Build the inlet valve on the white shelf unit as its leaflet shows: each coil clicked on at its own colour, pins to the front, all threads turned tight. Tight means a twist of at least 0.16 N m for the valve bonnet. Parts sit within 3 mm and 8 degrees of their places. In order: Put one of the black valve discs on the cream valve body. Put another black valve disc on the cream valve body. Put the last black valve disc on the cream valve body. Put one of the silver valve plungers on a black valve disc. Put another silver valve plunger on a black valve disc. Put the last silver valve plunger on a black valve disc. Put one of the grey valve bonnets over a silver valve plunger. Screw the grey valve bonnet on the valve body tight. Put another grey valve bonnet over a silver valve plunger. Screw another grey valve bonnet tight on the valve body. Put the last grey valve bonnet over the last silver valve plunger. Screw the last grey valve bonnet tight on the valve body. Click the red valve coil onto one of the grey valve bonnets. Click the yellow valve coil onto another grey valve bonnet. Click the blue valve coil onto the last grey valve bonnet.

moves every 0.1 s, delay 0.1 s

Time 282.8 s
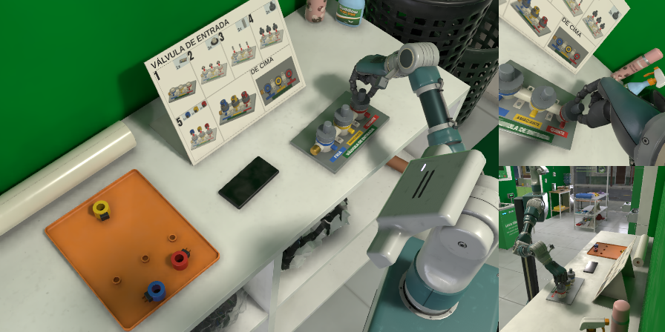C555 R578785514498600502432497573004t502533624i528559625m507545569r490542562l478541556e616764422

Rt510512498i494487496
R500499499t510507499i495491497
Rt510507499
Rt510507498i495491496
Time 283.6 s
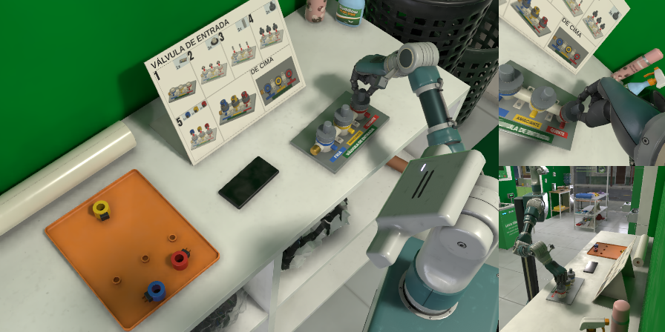C555 R578785514498600502431497573003t509534624i521560626m507545569r490542562l478541556e616764422

Ri497488496
Rt508513496
Rt504499500i498501500
Rt503496500i500504500
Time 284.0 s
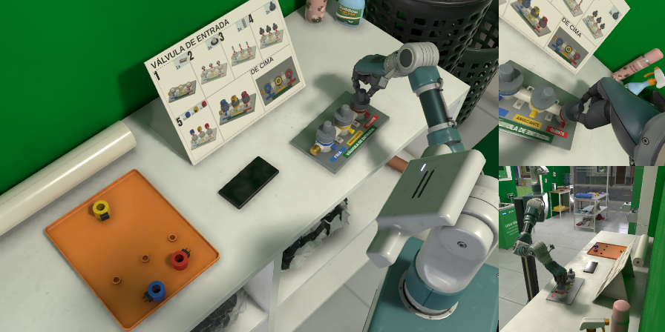C555 R578785515498600502431497573006t515532625i515561626m507545569r490542562l478541556e616764422

Ri500504499
Rt497497499i503503499
Rt490500500i508500500
Rt486504500i512496500
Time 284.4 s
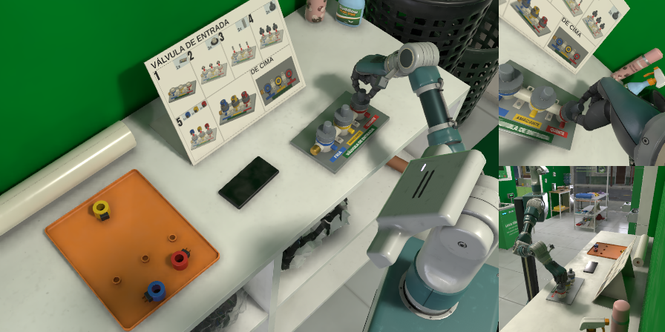C555 R578785514498600502432497573012t515528624i517565625m507545569r490542562l478541556e616764422

Rt488506500i511494500
Rt496508499i505493499
Rt504510499i497490498
Rt509513499i493487497
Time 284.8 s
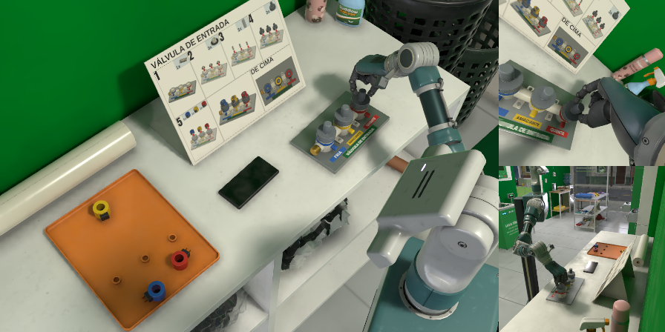C555 R578785514498600502432497573002t503535624i529558625m507545569r490542562l478541556e616764422

Rt510508499i494490497
Rt510507499i496491497
Rt511507498i496491496
Ri496491496
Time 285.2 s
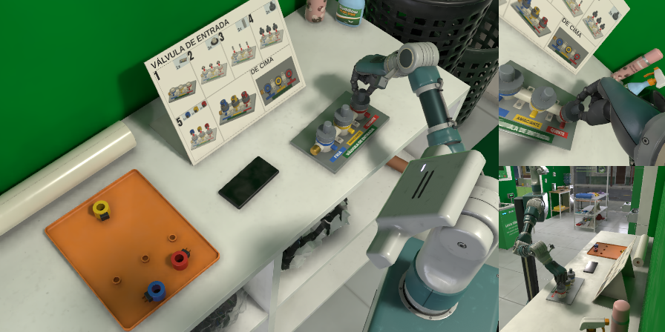C555 R578785514498600502431497573000t506537624i525557626m507545569r490542562l478541556e616764422

Rt511509497i495490496
Rt511510497i495490496
Rt511511496i495489495
Rt511512496i496488496
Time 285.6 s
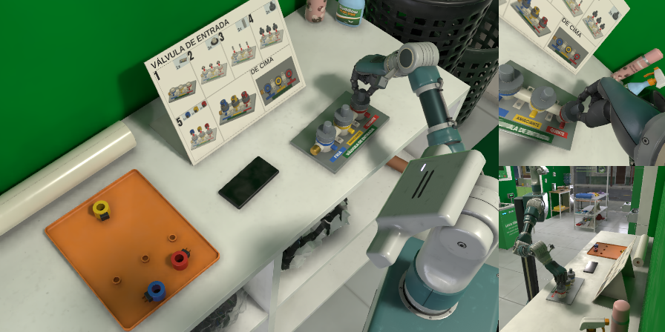C555 R578785514498600502431497573004t510534624i521560626m507545569r490542562l478541556e616764422

hold
Rt505500500i498500500
Rt503497500i499502500
Rt502495499i499504499
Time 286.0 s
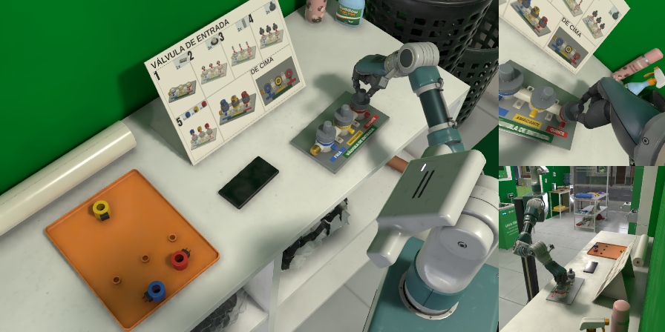C555 R578785514498600502431497573007t515532625i516562626m507545569r490542562l478541556e616764422

Rt499497499i501503499
Rt493499500i506501500
Rt488503500i511498500
Rt487506500i512494500
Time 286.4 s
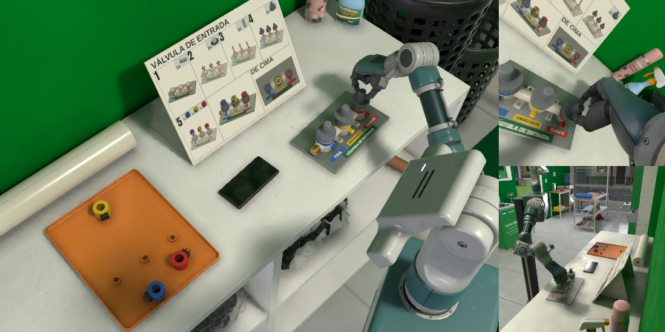C555 R578785514498600502432497573012t512528624i519565626m507545569r490542562l478541556e616764422

Rt492507500i507493500
Rt500509500i500491499
Rt507511499i495489497
Rt510512498i494488496
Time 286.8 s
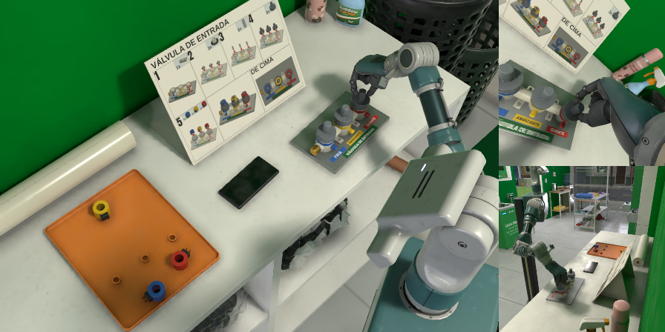C555 R578785514498600502432497573000t504537624i528557626m507545569r490542562l478541556e616764422

Rt510507499i495491497
Rt510506499
Rt511507498i495491496
Rt511508497i495490495
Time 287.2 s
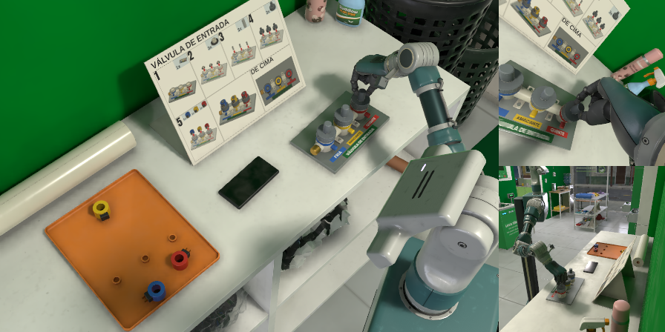C555 R578785514498600502431497573000t506536625i526558626m507545569r490542562l478541556e616764422

Rt511509496i494490495
Rt511510496
Ri496488496
Rt509513496
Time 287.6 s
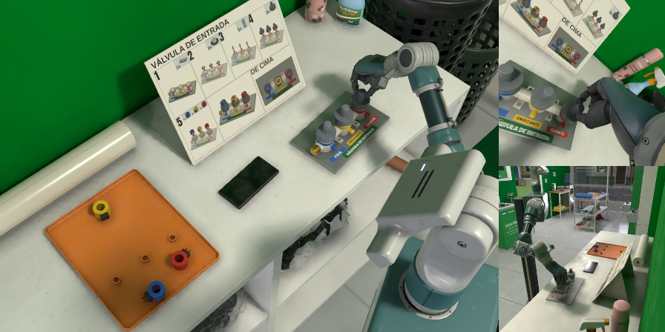C555 R578785515498600502431497573005t511533624i519560626m507545569r490542562l478541556e616764422

hold
Rt503498500i498501500
Rt503495500i499504500
Rt502495500
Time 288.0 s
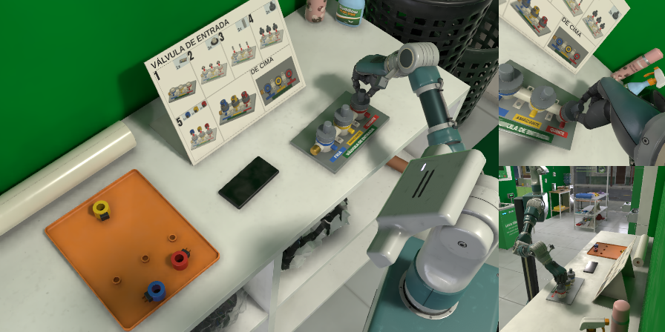C555 R578785515498600502431497573008t515531624i516562626m507545569r490542562l478541556e616764422

Rt496498500i504502500
R500500499t489501500i509499500
Rt486505500i512496500
Rt490507499i510494499
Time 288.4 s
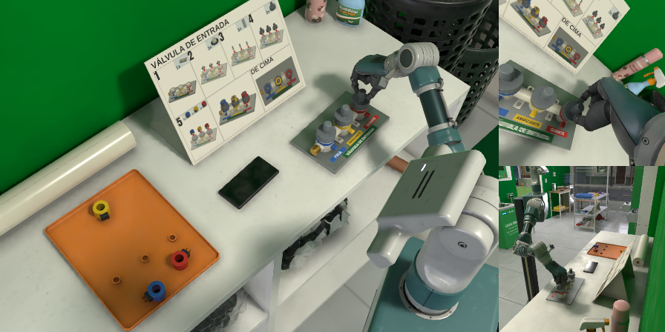C555 R578785514498600502432497573011t509529624i522564626m507545569r490542562l478541556e616764422

Rt497508500i503493499
Rt505511499i496490498
Rt509512498i493487496
Rt511507499i495490497
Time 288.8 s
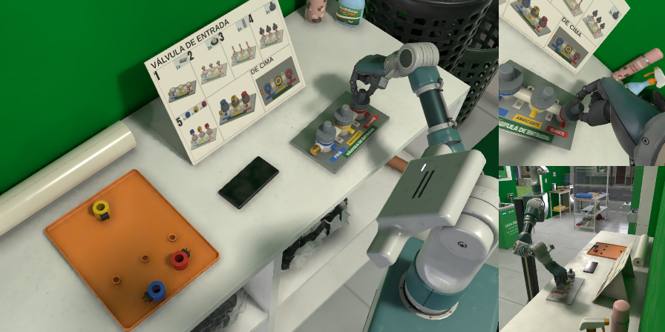C555 R578785515498600502432497573000t504537624i527557626m507545569r490542562l478541556e616764422

Ri496491497
Rt511507498i496491496
Rt511508498i495490496
Rt511509497i495490496
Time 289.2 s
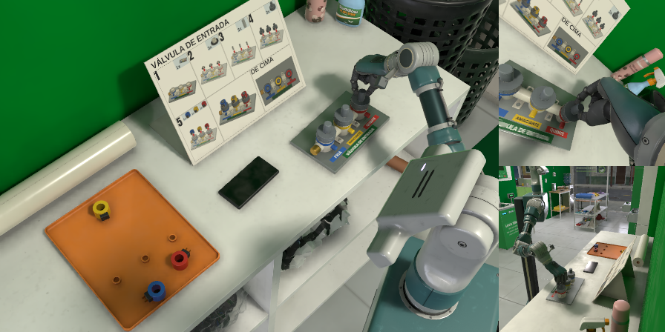C555 R578785515498600502431497573000t506536624i524558626m507545569r490542562l478541556e615764422

Rt511510497i495489496
Rt512511496i496489495
Ri497488495
hold
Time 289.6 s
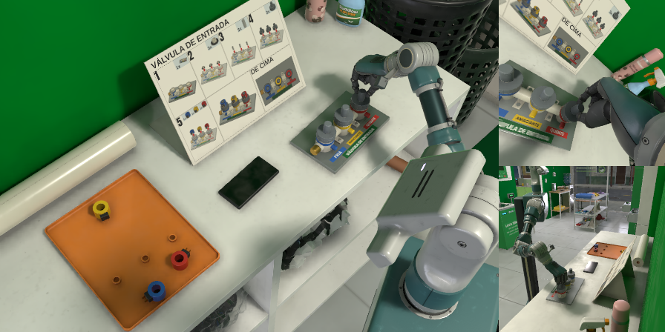C555 R578785515498600502431497573004t510533624i518561626m507545569r490542562l478541556e616764422

Rt506499500i498500500
Rt506496500i499504500
Rt505495500i499505500
Rt500497500i502503500
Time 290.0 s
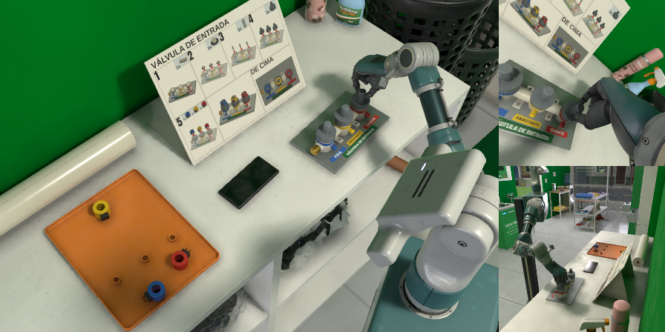C555 R578785515498600502431497573009t516530624i515563626m507545569r490542562l478541556e616764422

Rt492499500i507500500
Rt487503500i512496500
Rt487506500i512494500
Rt494508500i506493500
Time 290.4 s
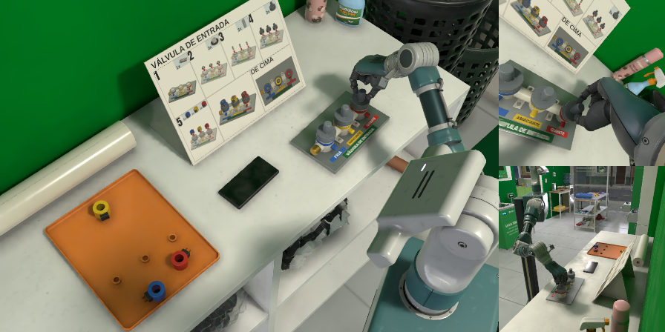C555 R578785514498600502432497573009t507530624i525563626m507545569r490542562l478541556e616764422

Rt502510499i498491498
Rt509512498i494488496
Rt509511498i494488496
Rt510507499i495491497
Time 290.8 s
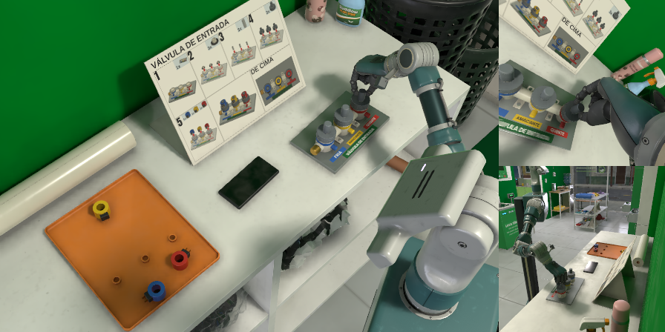C555 R578785514498600502431497573000t505538624i527557625m507545569r490542562l478541556e616764422

hold
Rt511507498i495491496
Rt512508497i495491496
Rt512509497i494490496
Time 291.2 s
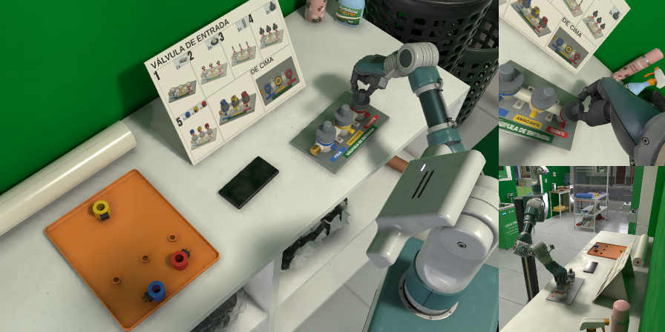C555 R578785514498600502431497573001t506536624i523558626m507545569r490542562l478541556e615764422

Rt513510497
Ri496489496
Rt512511497
hold
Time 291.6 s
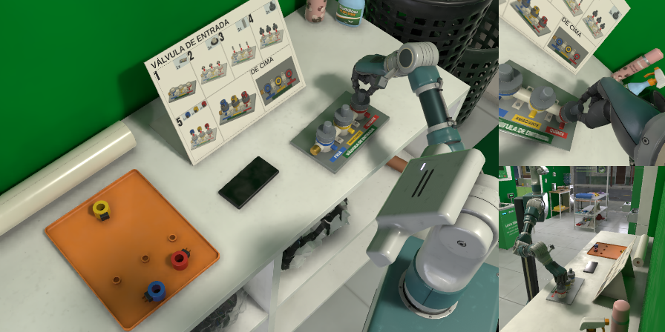C555 R578786515499600503431497573002t508535624i516560626m507545569r490542562l478541556e616764422

Rt509506498i501493497
Rt508497500i500501499
Rt508492501i499506500
hold
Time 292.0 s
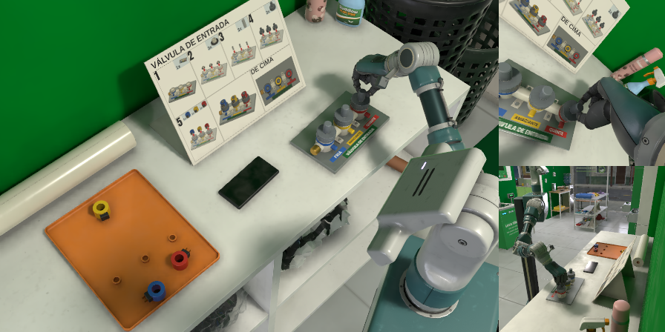C555 R578785515498600502431497573008t514531624i515563625m507545569r490542562l478541556e616764422

Rt503496500
Rt499499500
hold
Rt501500500
